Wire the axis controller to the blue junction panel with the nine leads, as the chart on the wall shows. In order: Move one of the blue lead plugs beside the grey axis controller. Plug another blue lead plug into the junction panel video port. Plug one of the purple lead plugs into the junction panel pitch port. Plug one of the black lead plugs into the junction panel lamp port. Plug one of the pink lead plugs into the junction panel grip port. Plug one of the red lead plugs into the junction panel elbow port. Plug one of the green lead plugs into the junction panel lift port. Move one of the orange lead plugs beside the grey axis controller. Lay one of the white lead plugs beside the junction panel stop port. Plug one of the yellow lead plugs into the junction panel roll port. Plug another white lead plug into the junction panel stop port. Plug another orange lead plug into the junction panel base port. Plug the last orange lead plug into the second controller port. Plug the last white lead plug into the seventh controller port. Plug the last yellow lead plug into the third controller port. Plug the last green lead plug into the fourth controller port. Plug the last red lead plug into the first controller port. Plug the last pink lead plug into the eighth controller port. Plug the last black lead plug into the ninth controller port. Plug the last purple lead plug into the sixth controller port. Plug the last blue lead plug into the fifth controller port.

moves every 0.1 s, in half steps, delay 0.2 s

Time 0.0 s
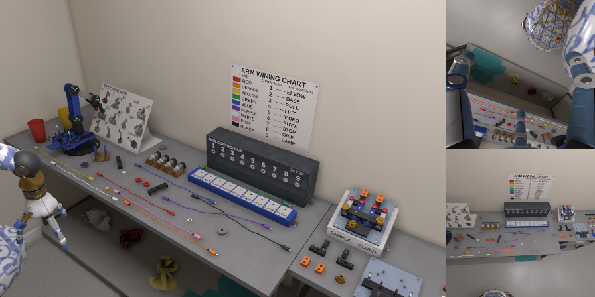C532 R371696446500600500421500561142t500418647i571541647m429541647e298601434

hold
R500494500
R500480500e500482500
R500466500e501464502
R500464500e504456502
R500470500e503466501
R500484500e500484500
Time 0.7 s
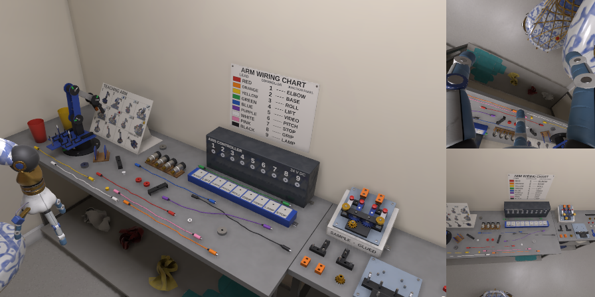C532 R371690446500600500421500561142t500418647i571541647m429541647e298595434

hold
hold
hold
hold
B501499500
B503496500
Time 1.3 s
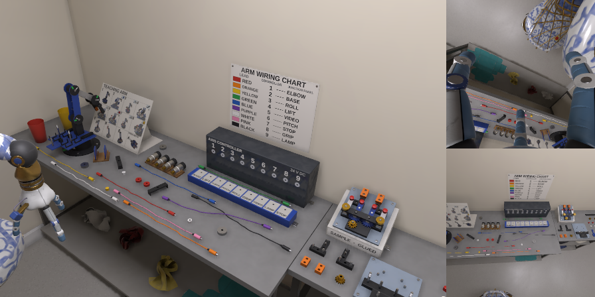C532 R371688446500600500421500561142t500418647i571541647m429541647e298593434

B506490500
B510484500
B515478500
B518472500
B521467500
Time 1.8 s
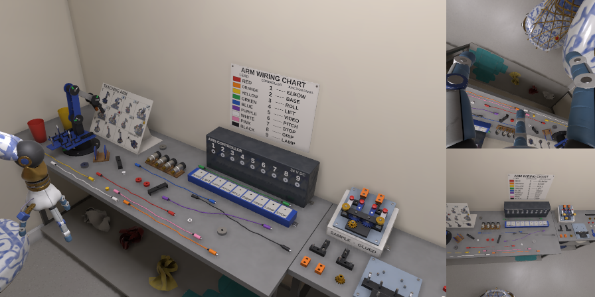C532 R379688446501600500421500561142t500418647i571541647m429541647e306593433

B525462500
B528458500
R503500501 B531454500
B533450500
B535447501
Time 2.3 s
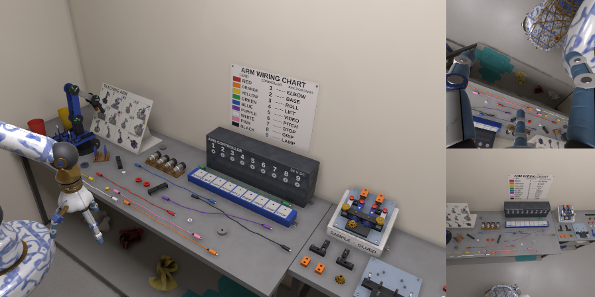C532 R406688443501600500421500561142t500418647i571541647m429541647e332593431

B536445501
B537443500
B538441500
B539441500
B539441500
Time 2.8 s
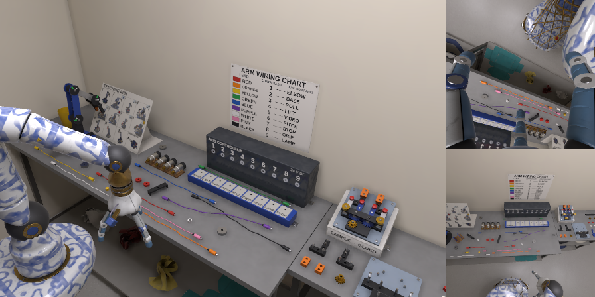C532 R443688440500600500421500561142t500418647i571541647m429541647e369593428

B538442500
B537443500
B536445500
B534448500
B532451500
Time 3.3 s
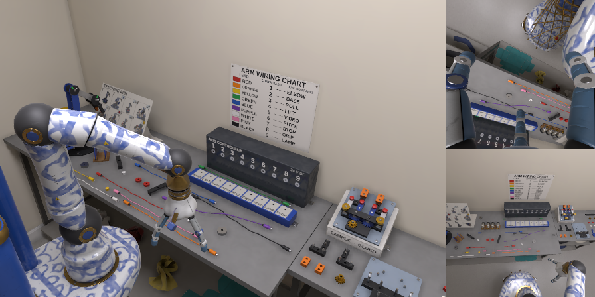C532 R481688437500600500421500561142t500418647i571541647m429541647e407593424

B530454500
B528458500
B524463500
B521469501
B518474501
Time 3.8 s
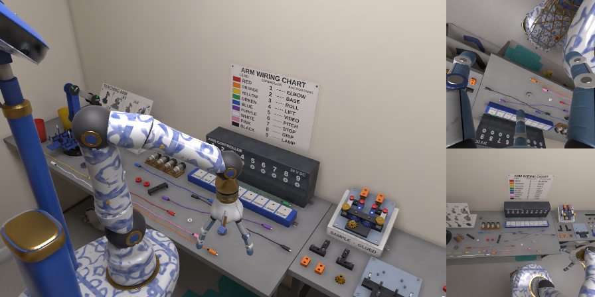C532 R508688435500600500421500561142t500418647i571541647m429541647e432593422

B514479500
B510485500
B506491500
hold
hold
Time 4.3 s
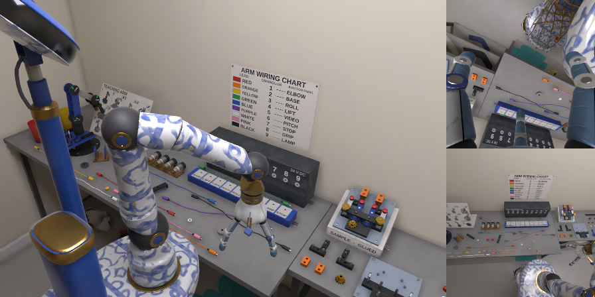C532 R523688434500600500421500561142t500418647i571541647m429541647e449593421

R498502504
R493512529t500506500i495497500m505497500
R485526556499500498500t500512500i490494500m510494500
R475538584498500497500t500511500i490494500m510494500
R471546604497498495500t500509499i491495499m509495499
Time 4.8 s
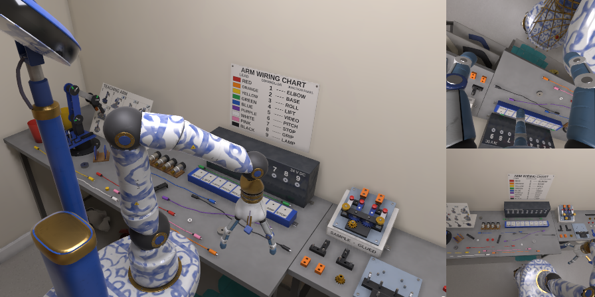C532 R521691440501600500421501561134t500425647i565537647m435537647e449592422

R468550611496498493500t500506500i491495500m509495500
R469550612496500491500t500505500i490495500m510495500
R468550613496500491500t500506500i490494500m510494500
R468548613496498491500t500507500i490494500m510494500
R469548615496498491500t500508500i490494500m510494500
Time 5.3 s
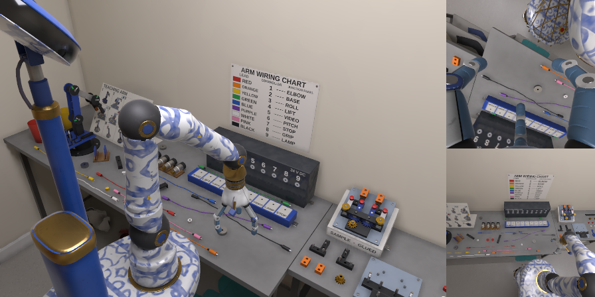C532 R512704470508600494421510561103t500437647i550529647m450529647e457592433

R469546615496498491500t500508500i490494500m510494500
R467544616496498491500t500508500i490494500m510494500
R467544616494498492500t500508500i490494500m510494500
R468542618494498492500t500508500i489494500m511494500
R468540621496498491500t500511500i489494500m511494500
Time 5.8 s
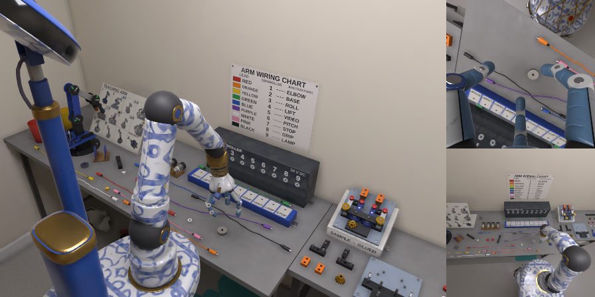C532 R503717501516598487421521558072t500450647i535520647m465520647e466598459

R467536619496498491500t500512500i489494500m511494500
R467534619496498491500t500512500i490494500m510494500
R468534621496498491500t500512500i495497500m505497500
R468534621496498491500t500513500i496498500m504498500
R470534617496498491500t500504500i497498499m503498499
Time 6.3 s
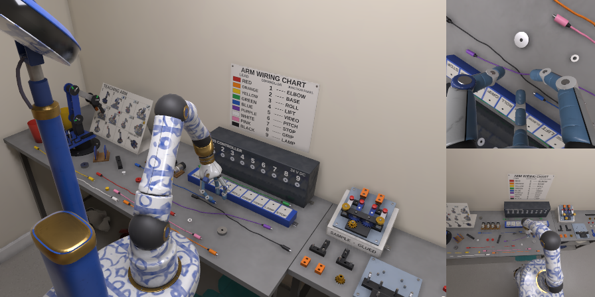C532 R495726531523596482423530556039t500465647i521512647m479512647e466610481

R471534611496498491500t500508497i487492494m513492494
R477544591t500503500i500500499m500500499
R484556566501498497500t500505498i496498498m504498498
R491558537501498497500t500512496i489494494m511494494
R498554516t500499501i503502502m497502502
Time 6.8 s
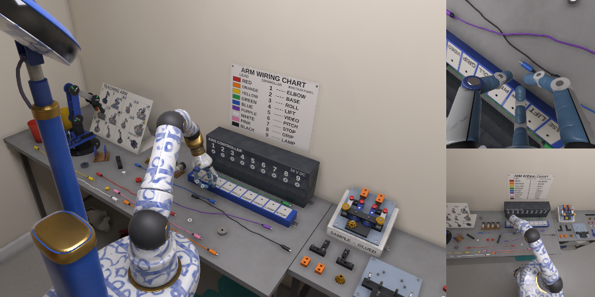C532 R487739560530593477424537554021t500478646i514508644m486508645e461639505

R502532503t500503499i498499499m502499499
R501510502t500495503i510506505m490506505
Ri507504503m493504503
hold
hold
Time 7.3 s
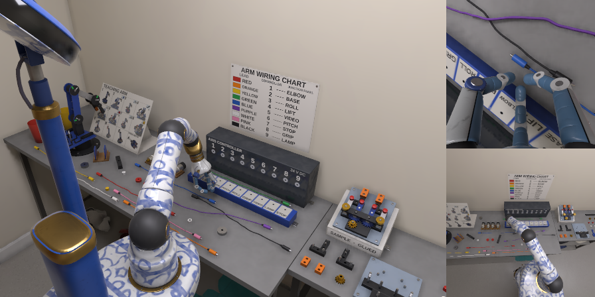C532 R486747562530593478424538553022t500480646i516509646m484509646e460645508

hold
R502498499
hold
hold
hold
Rt500520495i495497500m505497500
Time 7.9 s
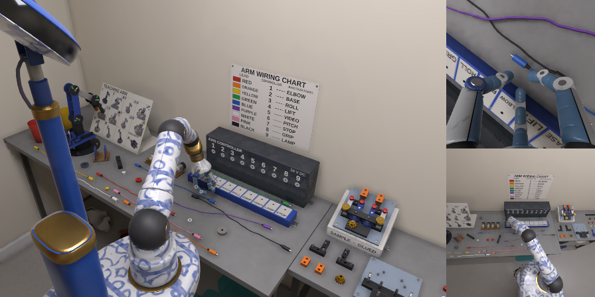C532 R486746562531593478424538553027t500479647i518511647m482511647e460645508

Rt500528486
Rt500531476
Rt500527473
Rt500520477
Rt500514483
Rt500506486
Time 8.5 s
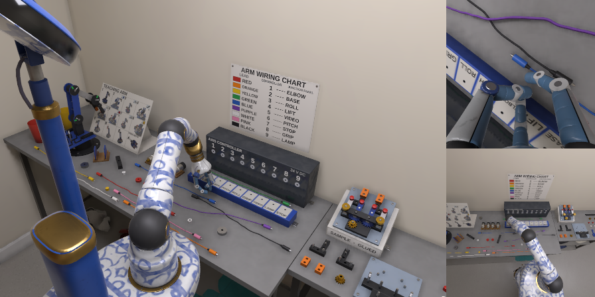C532 R486746562531593478424538553018t500519619i513508647m486508647e460645508

hold
Rt500500495
Rt500499496
hold
hold
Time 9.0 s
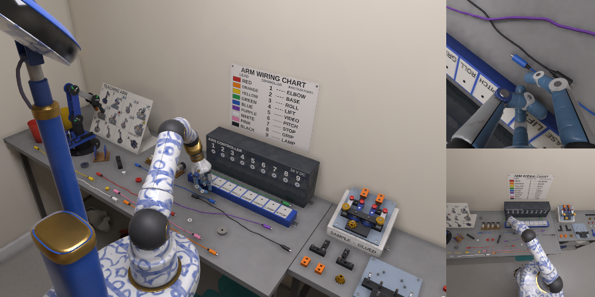C532 R486746562531593478424538553023t500528601i513508647m487508647e460645508

R500512486
R498524472500498500500e489488495
R498528475t500500501
R499530484500498500500
R502530489t500501502
R504524495
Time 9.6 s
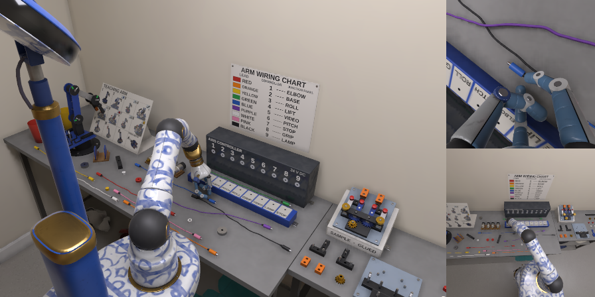C532 R486752558531593478424538553023t500527600i513508647m487508647e459644508

Rt500501502
R503510498
Rm500503501
Rm500505501
Rm500507502
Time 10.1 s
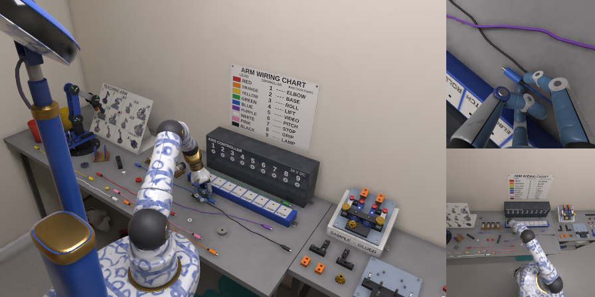C532 R486755557530593479423537552022t500529602i513506646m487506646e459645508

Ri496499501
Rt500500499i481490488m500503501
Rm508497499
R502510496t500499500i482491487m519490488
Rt500500501i482494486m519491488
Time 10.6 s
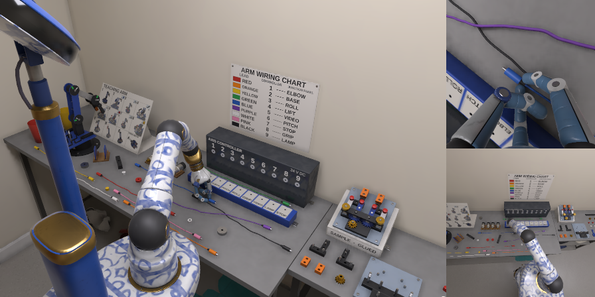C532 R486755557531593479423537553016t500529602i504501642m488506646e459645508

Ri480497486m518494489
Rm515496491
Ri480500486m515497492
Rt500500498
Rm514497492
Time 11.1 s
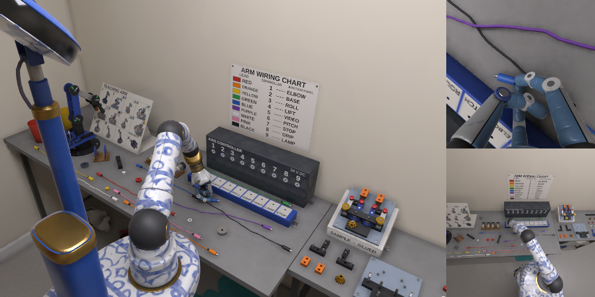C532 R486756557531593479423537552014t500529603i505495641m491501643e459646508

Rm514497493
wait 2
Rt500500501i510506504m492505499
Rt500500502i514508505m491505499
Ri515507505m491505499
Ri512508504m495504501
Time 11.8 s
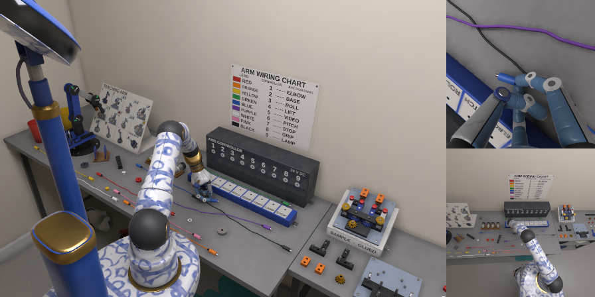C532 R486756557531593479423538552020t500529602i511499643m486504642e459646508

Ri508508504m499502502
Rt500500499i506509505m503500503
Rt500499498i503510505m506498502
Ri500510505m509496502
Ri498511504
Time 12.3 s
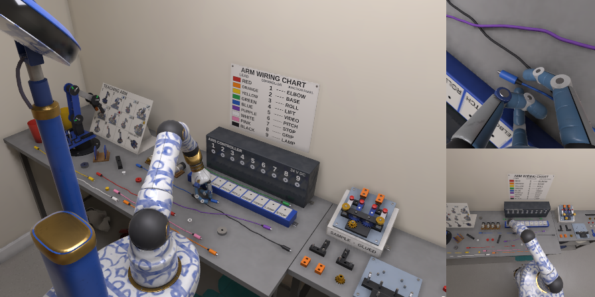C532 R487755557531593479423538552026t500528602i518503645m485505644e459645508

Ri497511503m504499500
Rt500501501i497512502m498501499
Rt500501502i497512501m495502499
Ri497512500m495502499
R501506502i499512500
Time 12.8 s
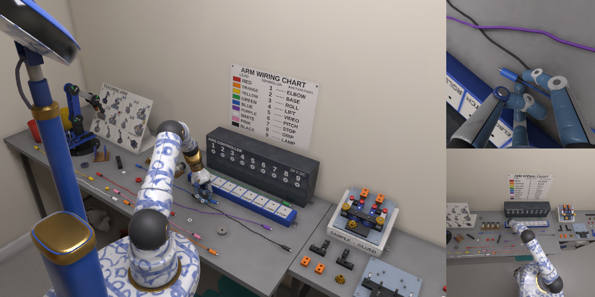C532 R486755557531593478423538552021t500528602i514503646m489504644e459645508

R501494502i503509501m498501500
R499476503t500500498i507506502
R494468509i510497502
R486470519i502494501m500501501
R487482516i497496501m501502502
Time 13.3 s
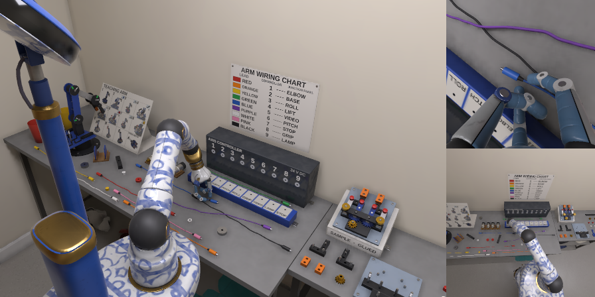C532 R486752557531593479423537552027t500529602i516512646m486505644e459644508

R494494506t500500501i494499500
hold
Rt500500501m501500501
hold
R506502494500490500500
R513506484500476500500
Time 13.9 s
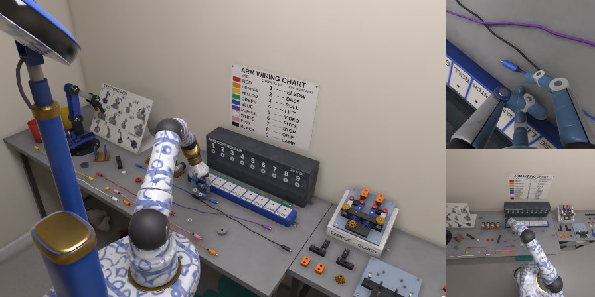C532 R484749560531593479423538552024t500529602i514507646m486507646e458643508

R515514480500472500500
R515520483500476500500
R509524489500484500500
R506526494
R503518498
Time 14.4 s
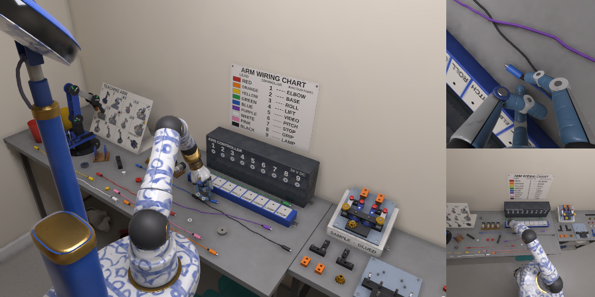C532 R488753556534593485415538536024t500529602i514507646m487507647e459640506

Ri500501501m499502501
Ri500504502m498504502
Ri501506503m497506503
Ri496503502m501505503
Ri481491488m518492489
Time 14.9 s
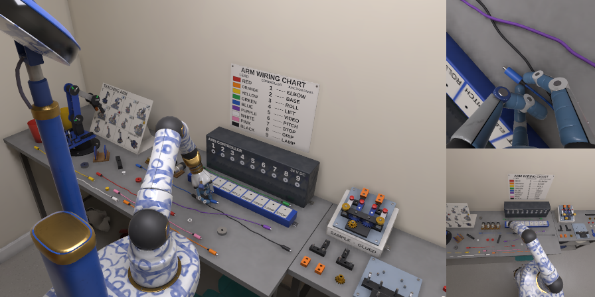C532 R488755556535593486414537535022t500529602i513506646m488506646e459641506

Rt500499499
R502506499i486493490m514494490
Ri487499493m512500493
Rt500500501m512501494
hold
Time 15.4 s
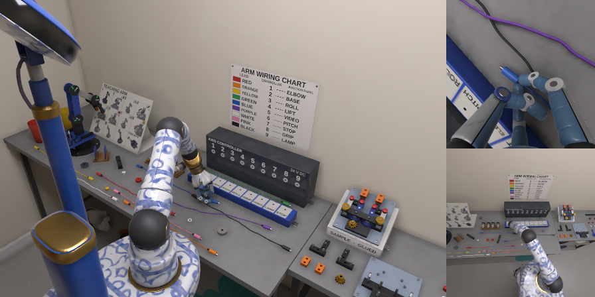C532 R488756556535593486414538535014t500528601i508500643m491501643e459642507

Ri488499494
hold
hold
R500482500
R500464500
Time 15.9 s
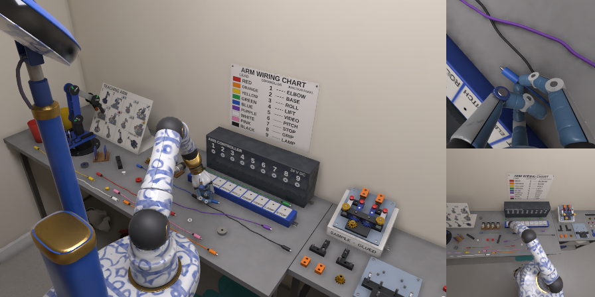C532 R488756556535593486414538535014t500528602i508501643m491502643e459642507

R502458499
R502462499
R500478500
hold
hold
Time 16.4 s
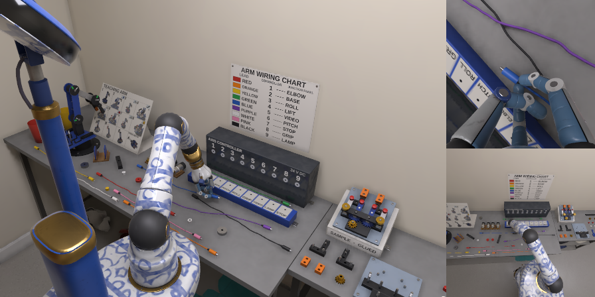C532 R488748556535593486414537535014t500528602i508501643m491502643e459636504

hold
R500468500
R502434499501504502500
R509416492504514502500
R519412482508524504500
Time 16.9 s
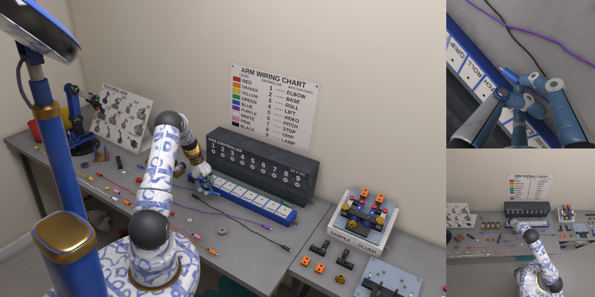C532 R488742556535593486414537536014t500528602i508501643m491502643e459634503

R542420462515540504500
R564434440522552504500
R577442429530560502500
R585444421538566499500
R583446420544564497500
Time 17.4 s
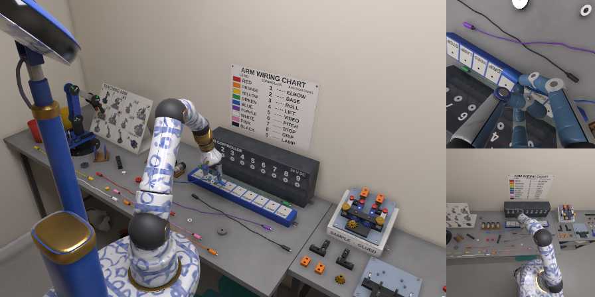C532 R502719544527596492436524573014t500528602i508501643m491502643e465614485

R578448423547558498500
R570454431548552496500
R561462440548546496500
R551478451544538497500
R541500465542532498500
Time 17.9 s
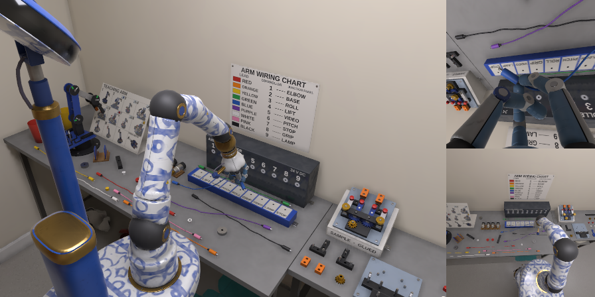C532 R522706525531593520484484597014t500528602i508501643m491502643e465599460

R522528493544528497500
R506546516544526497500
R502546525540522499500
R506538527538516499500
R509532528535514498500e545524530
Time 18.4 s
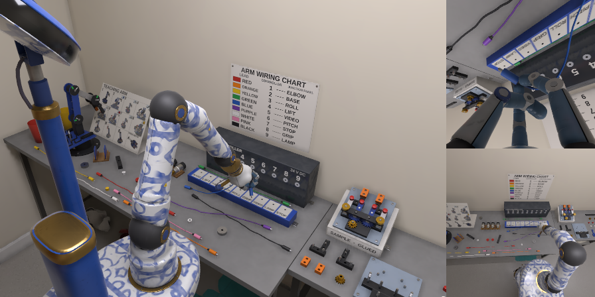C532 R529713525542579546509446584014t500528602i508501643m491502643e469599459

R510528529533512499500
R512526528533512499500
R516524530536510500500
R519526535540510499500
R523532542543508500500
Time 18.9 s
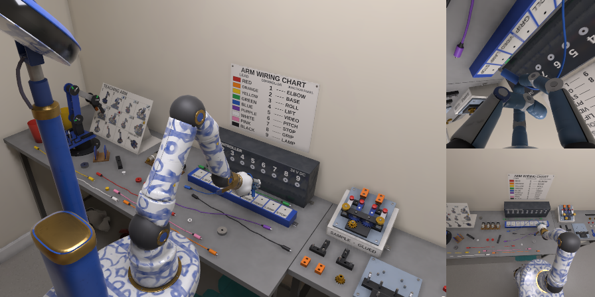C532 R533719532549560563519422560014t500528602i508501643m491502643e481607468

R531540554540506499500
R537546559533506499500
R530550548522502500500
R517550529
R504532514
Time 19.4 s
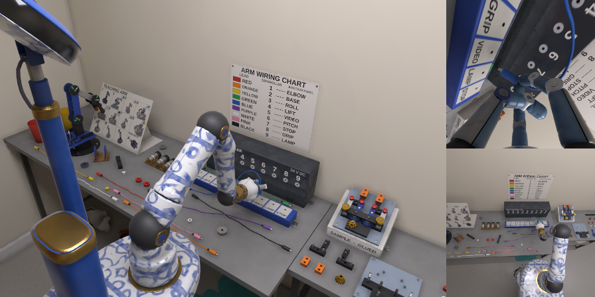C532 R542729546554538575522408531014t500528602i508501643m491502643e497627481

R499512506
hold
hold
hold
hold
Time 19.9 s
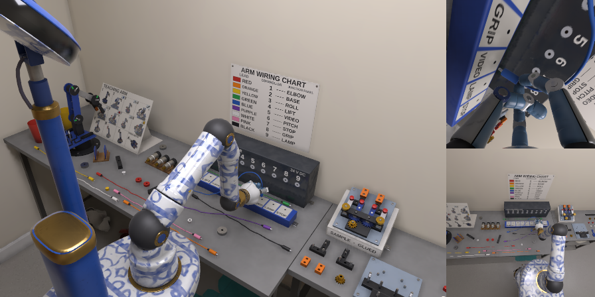C532 R543733547554537575522407530014t500528602i508501643m491502643e499631483

R498500501
hold
R498500501
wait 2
R500500500
R503506501504500502500
R509516503512500504500
R509522503513500505500
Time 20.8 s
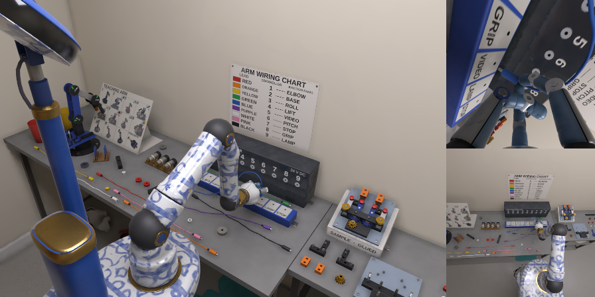C532 R543734548554537576522407530014t500528602i508501643m491502643e500632484

R506520501507500503500
R502514499
R499514498
R499512498
R499508498
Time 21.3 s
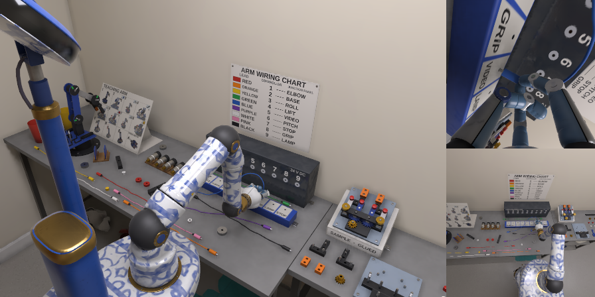C532 R544738548553533578524406524013t500528602i507503643m492504643e504638485

hold
hold
hold
R498508501
R499512503
hold
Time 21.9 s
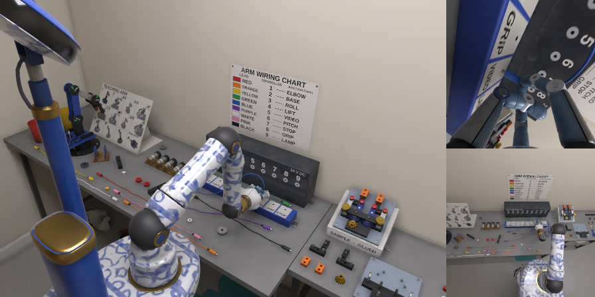C532 R544739548553533578524406523015t500528602i507505644m492506644e504639485

R500508500
R500502500t500500499
R500498500
hold
Rt500500501
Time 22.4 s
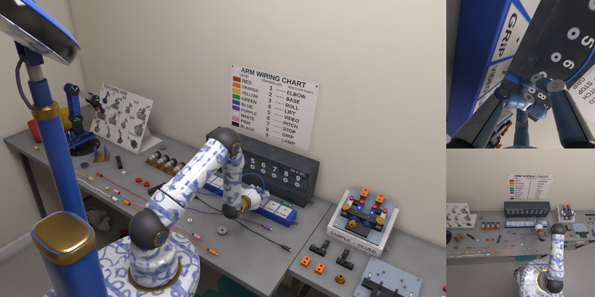C532 R544739548553533578524406524016t500528602i507506644m492507644e504639485

Ri489496493m511496494
hold
Ri506503499m495503499
Ri509505499m491505499
Rt500500499i509505499m491505499
Rt500500498i507504500m492504500
Rt500500499i501500503m499499503
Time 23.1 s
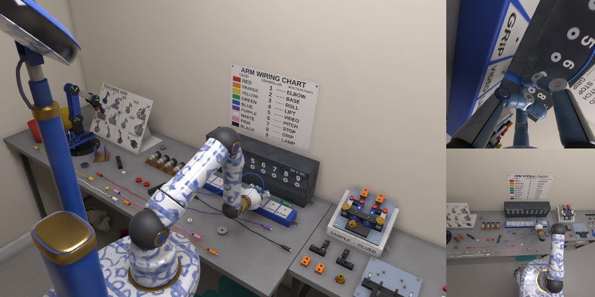C532 R544739548553533578524406524020t500528602i510507643m489509642e504639485

Ri498498503m502497503
Rt500500501i497498503m504496503
Rt500500501
Rt500500501i499499501
hold
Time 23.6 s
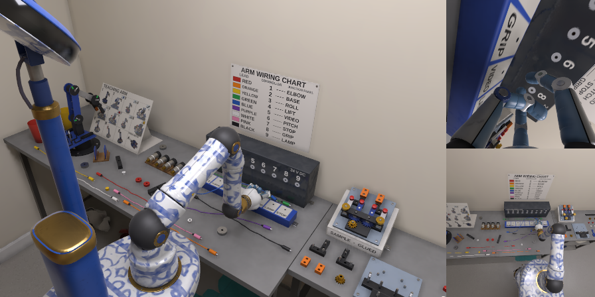C532 R544739548553533578524406524025t500528601i514509646m485509646e504639485

hold
hold
hold
hold
hold
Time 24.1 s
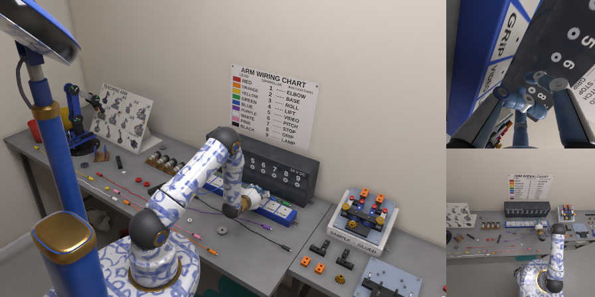C532 R544739548553533578524406524024t500528602i514508647m487508646e504639485

hold
R487482480
R470468462499500503500
R453464469501502512500
R440470490500504522500
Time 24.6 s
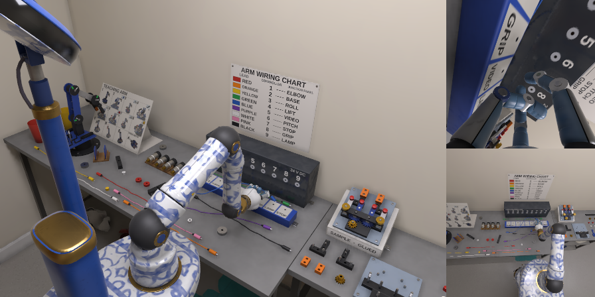C532 R543738547553534578524406524024t500528602i514508647m487508646e503637484

R431478512498510540500
R424484527497514557500
R418488536496518565500
R418490539494522569500
R418492539492526570500
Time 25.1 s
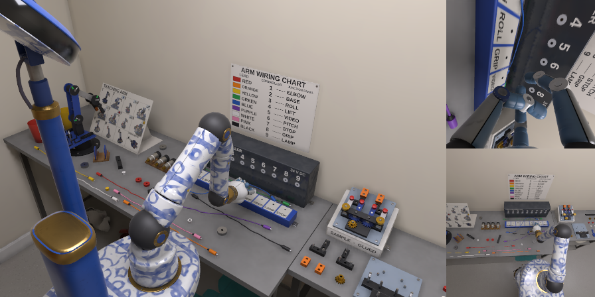C532 R524731546544552573558421521024t500528602i514508647m487508646e493619476

R418494539489528570500
R415498538485532568500
R418502539481534566500
R420504539481534561500
R425506536479534558500
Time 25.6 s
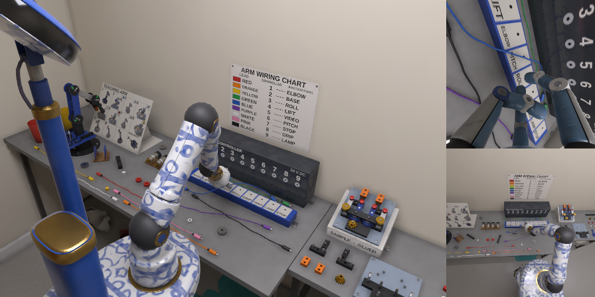C532 R500731557519580557597476502024t500528602i514508647m487508646e482613477

R427508535477534552500
R429510534475534548500e436528552
R430514532472536548500e459538550
R432520531470536545500e473548549
R434536530472532538500
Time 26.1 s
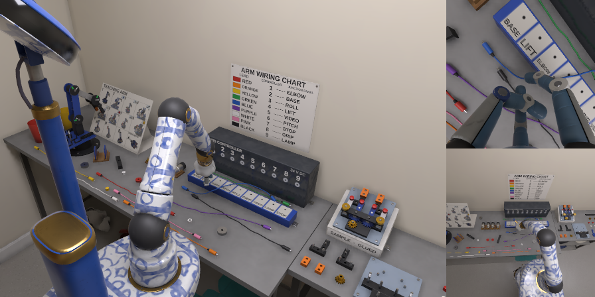C532 R480733565492592539594520473024t500528602i514508647m487508646e466617488

R443552526478526529500
R467558515487514516500
R486554504494506506500
R497534499
hold
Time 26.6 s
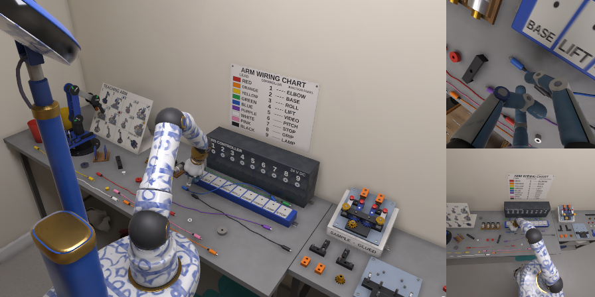C532 R463746572471593522574537443024t500528602i514508647m487508646e461633502

hold
hold
hold
hold
hold
